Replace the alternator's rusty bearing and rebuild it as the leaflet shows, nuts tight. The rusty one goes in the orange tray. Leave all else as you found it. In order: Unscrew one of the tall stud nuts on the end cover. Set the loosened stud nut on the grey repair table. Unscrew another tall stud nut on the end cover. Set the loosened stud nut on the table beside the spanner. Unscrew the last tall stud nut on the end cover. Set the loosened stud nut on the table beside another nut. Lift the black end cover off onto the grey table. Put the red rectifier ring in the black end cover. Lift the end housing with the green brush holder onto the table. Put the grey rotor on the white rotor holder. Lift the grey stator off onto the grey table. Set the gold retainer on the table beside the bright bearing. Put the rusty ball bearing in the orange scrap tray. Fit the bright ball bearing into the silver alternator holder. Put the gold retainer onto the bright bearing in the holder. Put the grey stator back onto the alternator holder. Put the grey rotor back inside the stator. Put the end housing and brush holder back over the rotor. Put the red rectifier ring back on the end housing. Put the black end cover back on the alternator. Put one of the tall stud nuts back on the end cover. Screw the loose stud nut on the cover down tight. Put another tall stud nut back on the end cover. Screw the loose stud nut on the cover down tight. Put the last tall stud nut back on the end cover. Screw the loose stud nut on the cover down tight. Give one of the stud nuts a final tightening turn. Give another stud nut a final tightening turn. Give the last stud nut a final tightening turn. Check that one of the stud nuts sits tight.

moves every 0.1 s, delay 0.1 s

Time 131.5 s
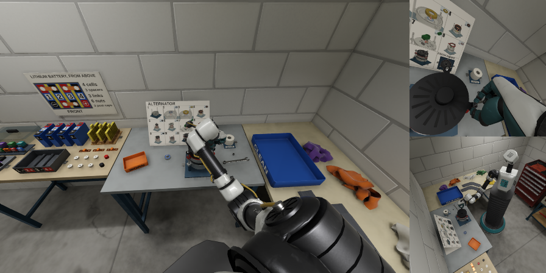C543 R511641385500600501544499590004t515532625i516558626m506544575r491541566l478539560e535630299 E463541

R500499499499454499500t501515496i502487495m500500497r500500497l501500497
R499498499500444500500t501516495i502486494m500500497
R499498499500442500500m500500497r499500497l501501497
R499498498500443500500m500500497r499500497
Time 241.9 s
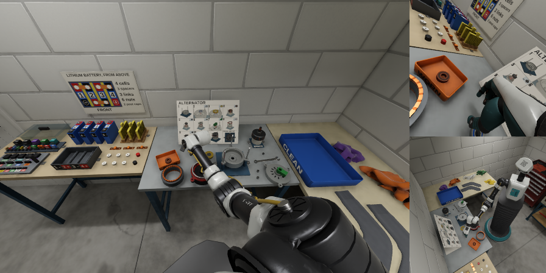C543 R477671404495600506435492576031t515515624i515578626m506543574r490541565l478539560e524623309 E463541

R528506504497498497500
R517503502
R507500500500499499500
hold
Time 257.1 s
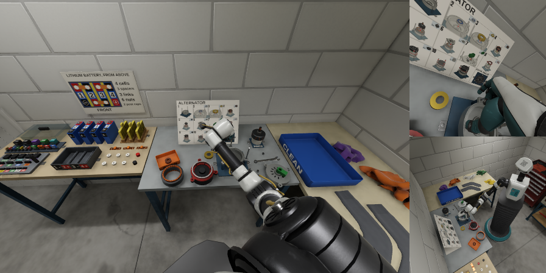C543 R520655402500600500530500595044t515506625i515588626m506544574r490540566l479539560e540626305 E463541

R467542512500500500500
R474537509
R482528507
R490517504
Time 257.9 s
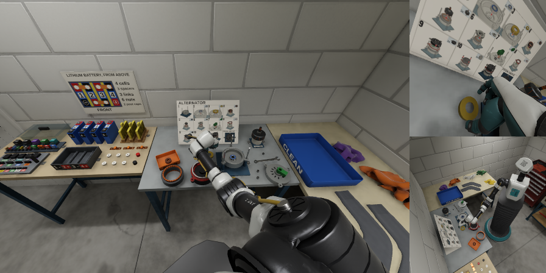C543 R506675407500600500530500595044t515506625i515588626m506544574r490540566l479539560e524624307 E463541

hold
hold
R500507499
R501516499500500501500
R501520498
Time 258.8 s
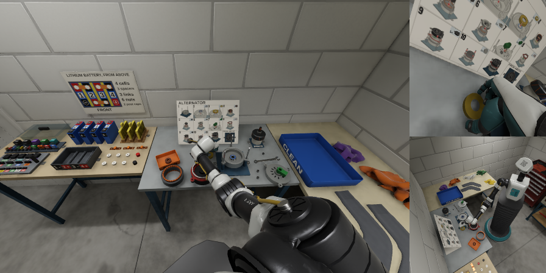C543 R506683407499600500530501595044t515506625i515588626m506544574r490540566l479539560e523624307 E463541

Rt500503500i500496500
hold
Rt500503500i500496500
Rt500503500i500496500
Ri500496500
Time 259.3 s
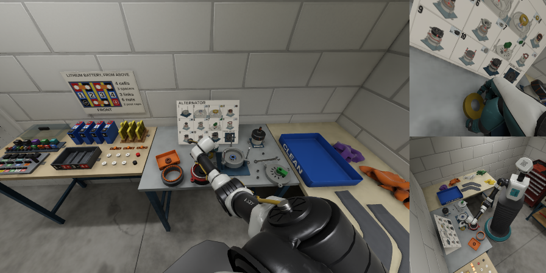C543 R506683408499600500531500595038t515510625i515582626m506544574r490540566l479539560e523624307 E463541

Rt500503500i500495500
Rt500499500i500499500
Rt501506500i501494500m500500499r500500499l500500499
Rt501513499i501487499m500500497r500500497l500500497
Rt501517498i501483498l501500497
Rm500500497r500500497
Rt501518498i502481497m500500497r500500497l501501497
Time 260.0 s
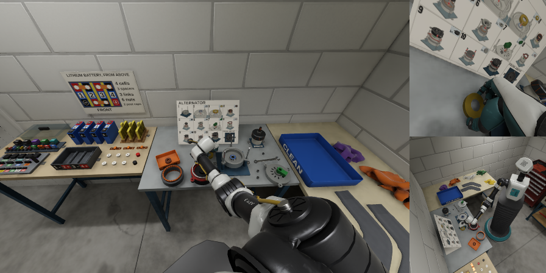C543 R506683408499600500530500595035t515512625i515581626m506544571r491540563l479539557e523624307 E463541

Rm500500497
Rm500500497r499500497l500500498
Rm500500497r499500497l500500498
hold
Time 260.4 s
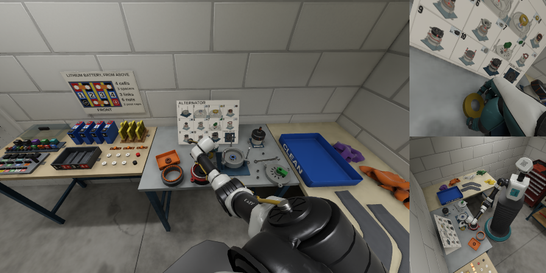C543 R506683408500600500531500595035t515512625i515580625m506544567r490540559l479539554e523624307 E463541

R500493498m500500497r500501498l500501498
R500483498
R502468498
R506456497500501500500m500501498r500501499l500501499
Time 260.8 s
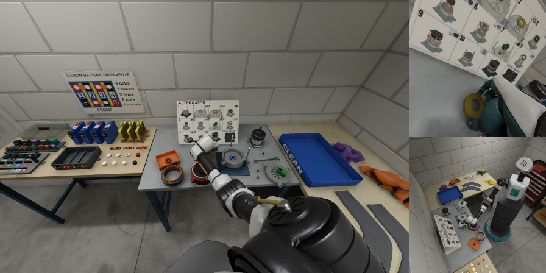C543 R506678407499600500531500595035t515512625i516580625m506544564r490541557l479540552e525625307 E463541

R513449493
R522448489500502500500
R530451486500503500500r500501499l500501499
R535456484500503500500
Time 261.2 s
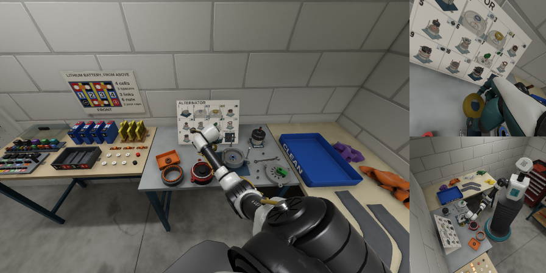C543 R514658404499600500533500594036t515512625i516580625m506545563r490542556l478542551e536626306 E463541

R540463482500503500500
R544470479500503499500
R544484479499503499500
R539502481499502500500
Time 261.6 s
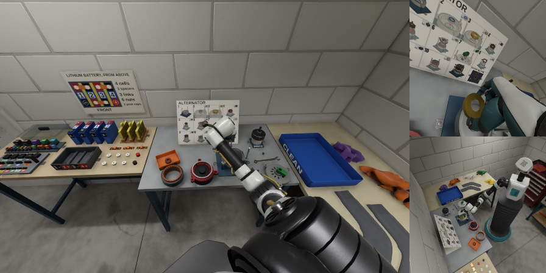C543 R531647396500600500537500593036t515512625i516580625m506545563r490542556l478542551e558622304 E463541

R530520485499502500500
R521535489500502500500
R512538494500502500500
R505532497
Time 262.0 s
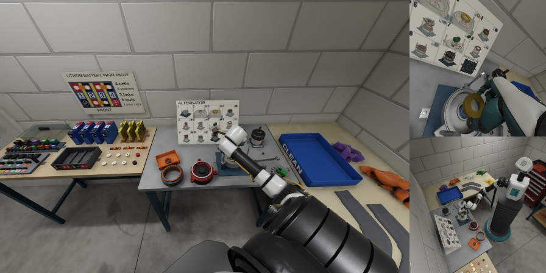C543 R540659392500600500539500592036t515512625i516580625m506545563r490542556l478542551e569621298 E463541

R501519499
R499508499
hold
hold
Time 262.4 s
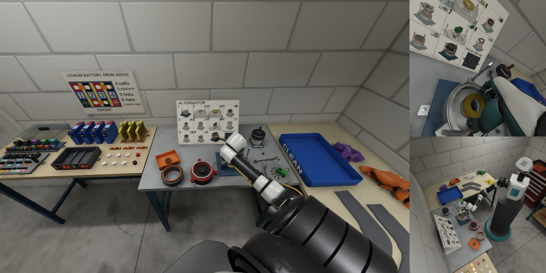C543 R541665392500600500540500592036t515512625i516580625m506545563r490542556l478542551e567623296 E463541

hold
R500505499
R499512500
R499513499
R499509499
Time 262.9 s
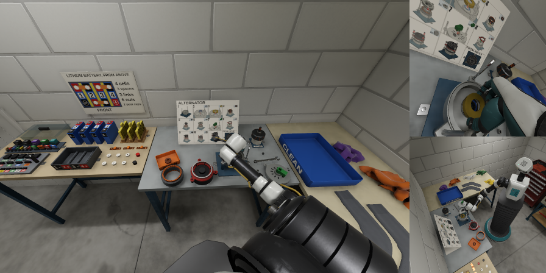C543 R541668392500600500540500592036t515512625i516580625m506545563r490542556l478542551e565624295 E463541

R499504499
hold
hold
hold
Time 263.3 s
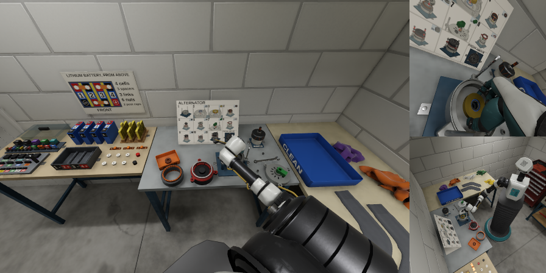C543 R541670392500600500540500592036t515512625i516580625m506545563r490542556l478542551e565625295 E463541

R500499499t501509499i500491499
Rt500501500i500499500
Rt500498500i500502500
Rt500496500i501504500
Rt500495500i500506500m500499503r500499502l500499501
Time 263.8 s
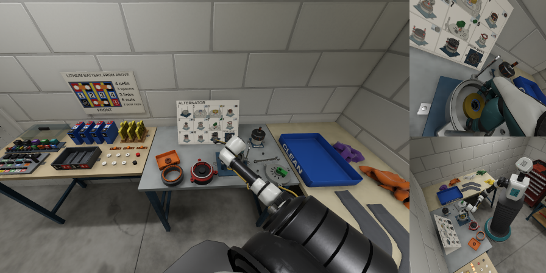C543 R541670392500600500540500592040t515509625i516583625m506545563r490542556l478542551e565625295 E463541

Rm500499506r500497503l501497503
Rt500498500r500499506l500499504
Rm500500506r500499504l500500505
R499493499t500501500m500500506r500500503l501499504
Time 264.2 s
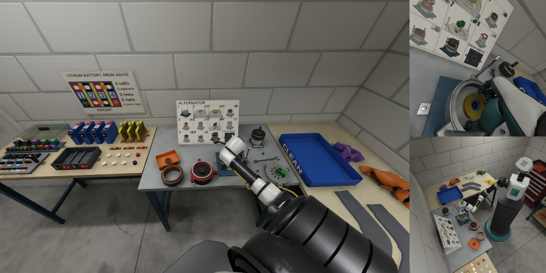C543 R541671392500600500540500592045t515505625i515588625m506544569r490540561l478540555e565625295 E463541

R499484499r500500502l501499504
R499478500r500500502l501499503
R499476500r500500502l500500502
R499481499r500500502
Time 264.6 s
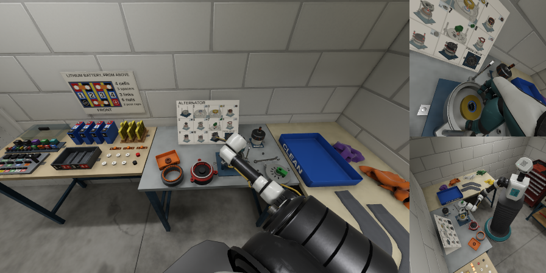C543 R541664392500600500540500592044t515506625i515588625m506544574r490540564l479539559e568622297 E463541

Rr500500502
hold
hold
R499498500
hold
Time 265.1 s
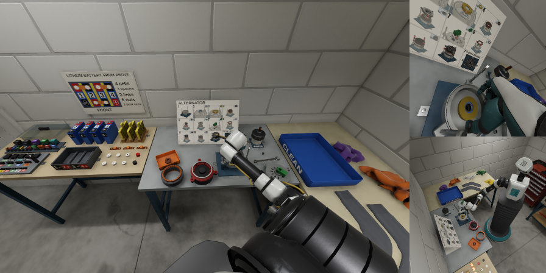C543 R541662392500600500540500592044t515506625i515588625m506544574r490540566l479539559e569622297 E463541

Rt500499500i500501500m500500501
Rt500496500i501505500m499501512r500499505l500499501
Rt500489500i503512500m498509532r499502527l501497513
Rt500485499i505515499m498538546r497527550l499509538
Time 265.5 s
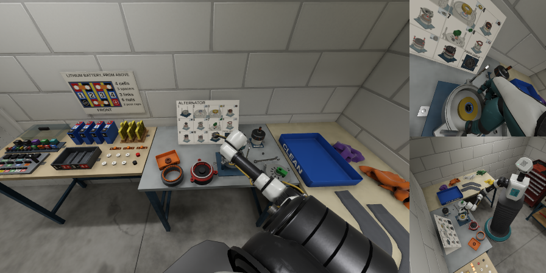C543 R541661392500600500540500592052t515502625i516594626m506544588r491538575l479537563e568622297 E463541

Rt500486498m498559537r496554549l494542547
Ri503506499m500544519r497563527l491563529
Rm500525502r500537506l494551506
Rm500511499r501519498l499525494
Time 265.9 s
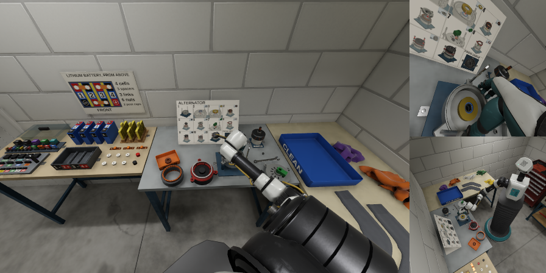C543 R541661392500600500540500592096t515488623i521606624m504599626r487600623l471594607e568622297 E463541

Rl501511495
hold
Rl500504498
hold
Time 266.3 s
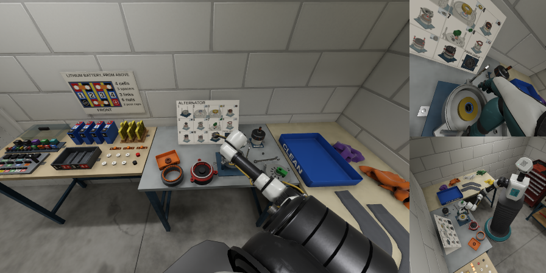C543 R541661392500600500540500592096t515488623i521606624m504606625r487606622l472603603e568622297 E463541

hold
R500488499t500506501i500497501m500496500r500497500l500498501
R499475499t500517501i500488501m500488500r500488500l500491504
R498460499501499500500t500516501m500488500l500492504
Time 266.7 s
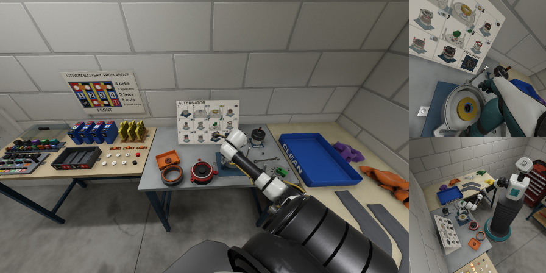C543 R541657392500600500540500592091t515495624i521601626m504601625r488602622l472601604e570620298 E463541

R496451498502496499500t500514500i500489500m500488500r500489500
R488449493504492498500t500514500i500489500m500488500r500489500l500491504
R477455488505487498500t500508500i500488500m500488500r500489500l500487503
R465471482506484498500t500508500i500489500m500488500r500489500l501490502
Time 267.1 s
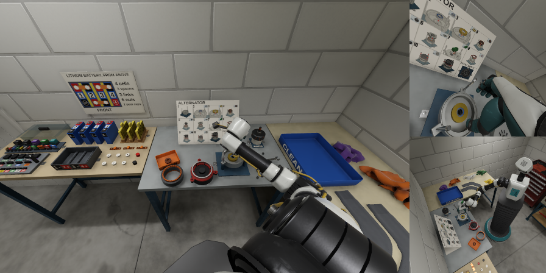C543 R536639390501600505530495595057t515513624i521585626m504585625r488586622l472589609e577612302 E463541

R458486480507482498500i500501500m500501500r500495500l500494500
R455498479508482499500t500510500i500500499m500501500r500496500l500497500
R458504480509482499500t501500500i500498500m500499500r500497500l500496500
R462509481509482500500t501505500i500492500m500494500
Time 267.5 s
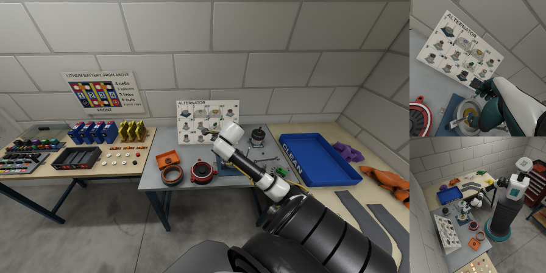C543 R520636382501599516506484598047t515520624i521581625m504582625r488580622l472581609e569623295 E463541

R464512482508481500500t500497500i500496500
R465513483508481501500t500504500i500498500m500499500
R466514483508481502500t499497500m500499500
R467515483508482502500
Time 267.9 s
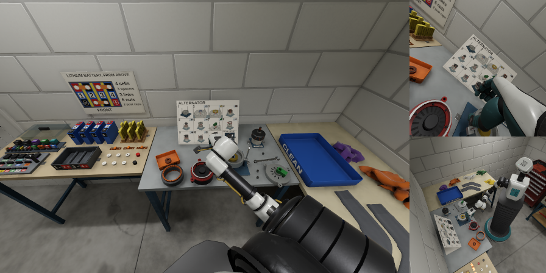C543 R506642376494596527480472594042t515520624i521577625m504578625r488578622l473580609e561632282 E463541

R468516484508482503500
R468517484508482503500t500498500
R468518484508481504500
R467520484508481504500
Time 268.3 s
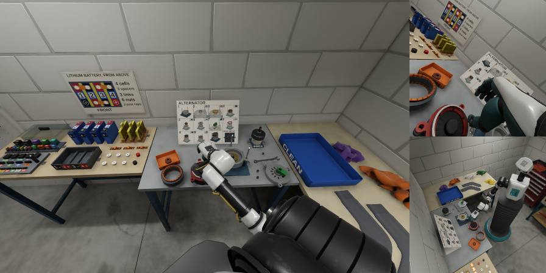C543 R493649370483592535458461582045t515517624i521577625m504577625r488578622l472580609e556637271 E463541

R466521484507481505500
R464523483506481505500
R462524483506482506500
R461526482506483506500
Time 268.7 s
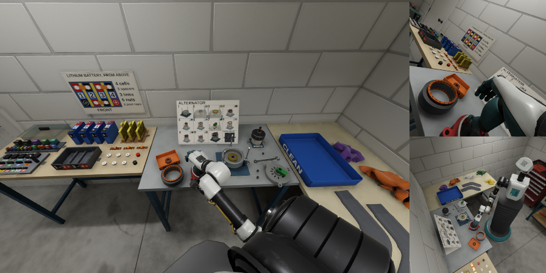C543 R478658363467587537442451565045t515517624i521577625m504577625r488578622l472580609e549639263 E463541

R462526483505485505500
R469522486503488504500
R477516490502492503500
R488508494
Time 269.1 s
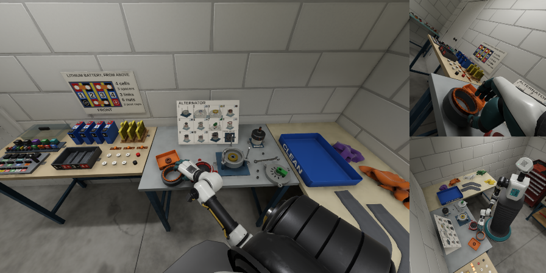C543 R465667358457583536435444551045t515516624i521577625m504577625r488578622l472580609e543641260 E463541

hold
hold
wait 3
R498499501
hold
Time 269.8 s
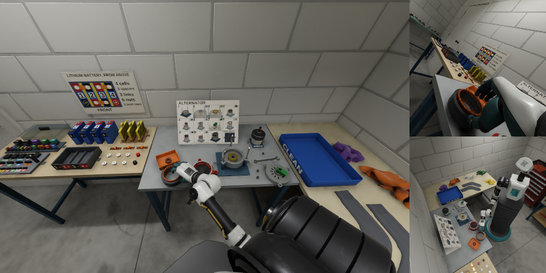C543 R464668357456582535435443551045t515516624i521577625m504577625r488578622l472580609e542641260 E463541

hold
hold
R500505499
R501511499500499500500
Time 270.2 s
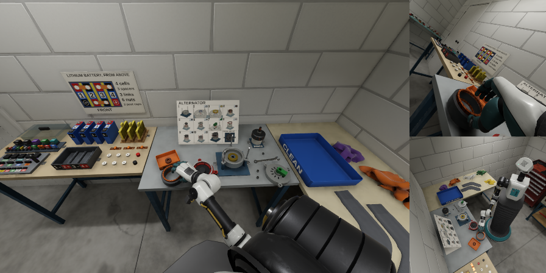C543 R464669357456582535435443551045t515517624i521577625m504577625r488578622l472580609e542641260 E463541

R502517498499499500500
R502518499
R501517499
R500512499
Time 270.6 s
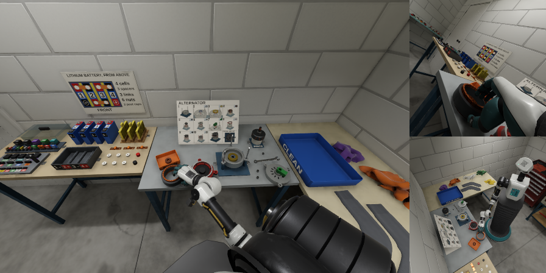C543 R465676357455583534435444551045t515516624i521577625m504577625r488578622l472580609e543641261 E463541

R499506499
hold
hold
Rt500505500i500495500m500495500r500495500l500496500
hold
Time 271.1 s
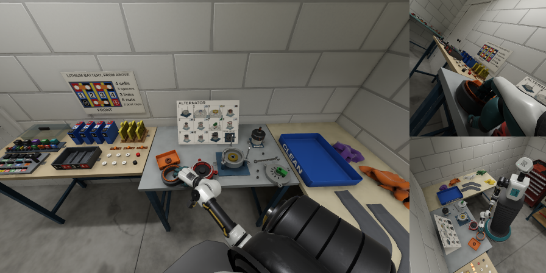C543 R465678357455583534435444551044t515517624i521576625m504576625r488577622l472579609e542641261 E463541

Ri500495500m500495500r500494500l500496500
Rt500504500i500495500m500495500r500499500l500496500
Rt500504500i500495500m500495500l500495500
Ri500495500m500495500l500495500
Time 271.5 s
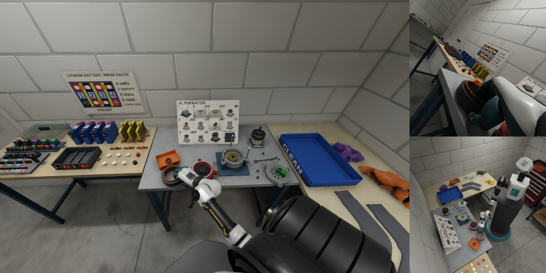C543 R465678357455583534435444551031t515523624i521569625m504569625r488574622l472573609e542641261 E463541

Rt500504500i500495500m500495500l500495500
Rt500504500i500495500m500495500l500495500
Rt500504500i500494500m500495500l500495500
Rt500504500i500499500m500495500l500495500
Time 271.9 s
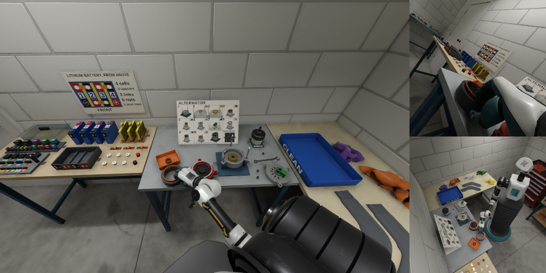C543 R465678357455583534435444551021t515527624i521564626m504564626r488574622l472567609e542641261 E463541

Rt500504500m500500499l500494500
Rt500504500m500501499l500494500
Rt500509498i500491498m500495499r500498499l500494500
Rt503527489i499480493m501488496r500495499
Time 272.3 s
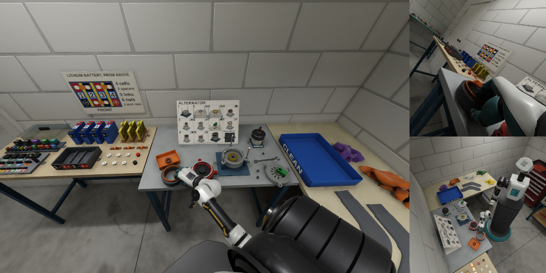C543 R465678357455583534435444551018t515531625i521564626m504564626r488574622l472559609e542641261 E463541

Rt506542476i499471487m501483493r500493498
Rt507545472i498470486m501483492r500492498
Rt506544473i499470486m501482492
hold
Ri498469485m500482491
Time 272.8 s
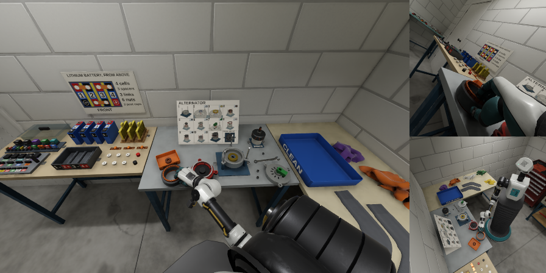C543 R465678357456583534434445551012t517535623i522563626m506562626r488573621l472557609e542641261 E463541

Rt505542474
hold
hold
R500490499
R500479499
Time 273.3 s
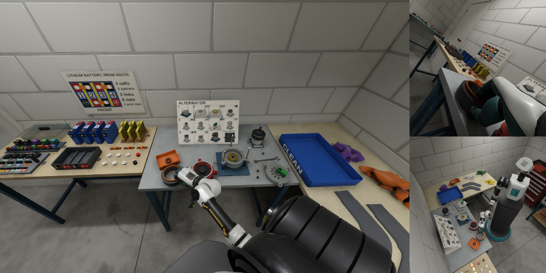C543 R465678357456583534434445551012t517535623i521563626m504562626r488572621l472557609e543641261 E463541

R500464500
R499452500502500502500
R502442499502497502500
R505442499502494502500
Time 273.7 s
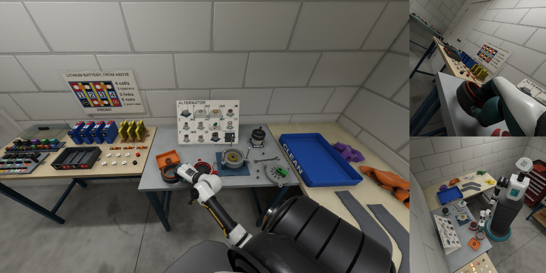C543 R466666356457584532433446551012t518534623i521562626m504561626r488570621l472557609e544640261 E463541

R511445502502494502500t502543474r501495499
R518450504502495502500
R527455507502498502500
R533461508502502502500
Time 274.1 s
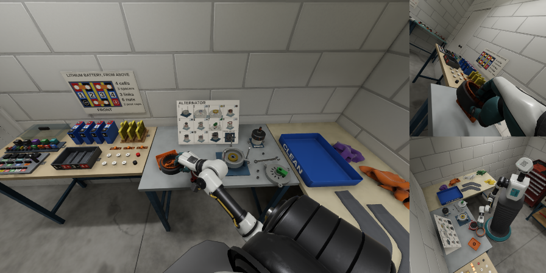C543 R471646358454584529430446546012t518534623i521562626m504561626r488570621l472557609e560635273 E463541

R537467509502507502500
R538472509502511502500
R535478508502513502500
R531483507502514502500
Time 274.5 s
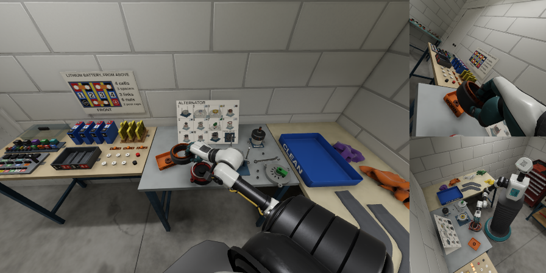C543 R486635363458584534435446553012t518534623i521562626m504560626r488569621l472557609e582621280 E463541

R529486506502514501500t501543474
R527490506502515501500
R525492506502516501500
R524493507502517501500
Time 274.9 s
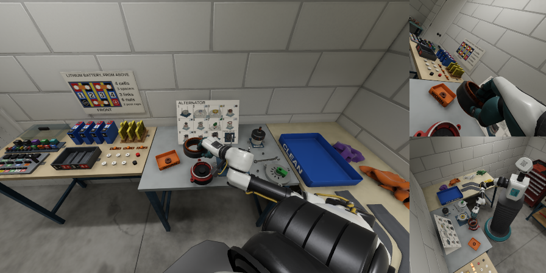C543 R499632366465584541447446565012t518534623i521562626m504561626r488569621l472557609e596603286 E463541

R524493508502519501500
R525494508503521501500
R525495508503522501500
R525495508503521500500
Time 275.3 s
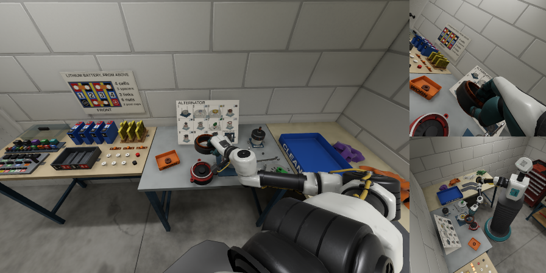C543 R510630369477584549466446577012t517534623i521562626m504561626r488569621l472557609e600591291 E463541

R524495507502521500500t500543474m501483491
R524496507502521500500
R523497507502521500500
R522497507502521500500
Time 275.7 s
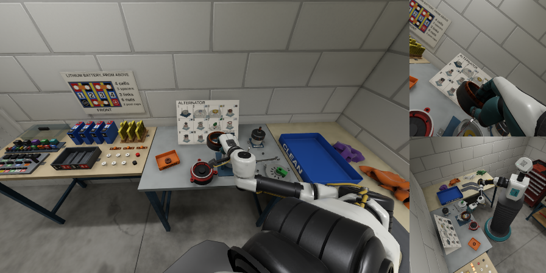C543 R521630373492584554489446583012t516534623i521562626m505561626r488570621l472557609e595605284 E463541

R522497507502521500500
R522497506502520500500
R521497506503518499500
R516497505503514499500
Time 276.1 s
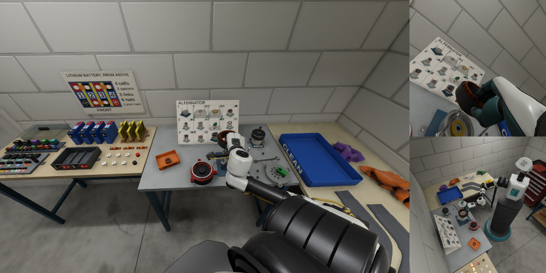C543 R531631377507584553513446583013t515533623i521561626m505561626r489571621l472557609e586616281 E463541

R511497503502510499500
R506496500502505499500
R502495499503502499500
hold
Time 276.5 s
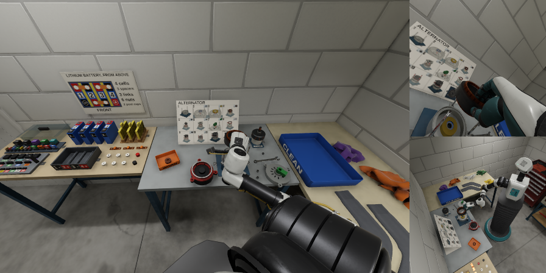C543 R536632378513584552523446581013t515533623i521561626m505561626r489571621l472557609e584618281 E463541

hold
R498495498503500499500
hold
R498495498503500499500
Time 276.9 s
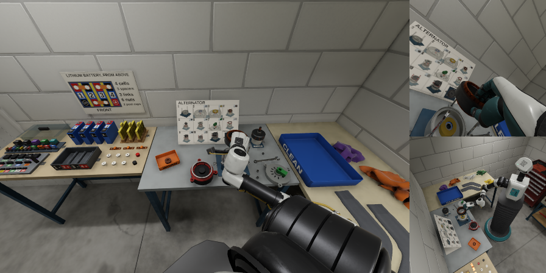C543 R536632378514584553523445580013t515533623i521561625m505561626r489571621l472557609e583619280 E463541

hold
hold
hold
Rt504544475i498471486m500482490
R499494498
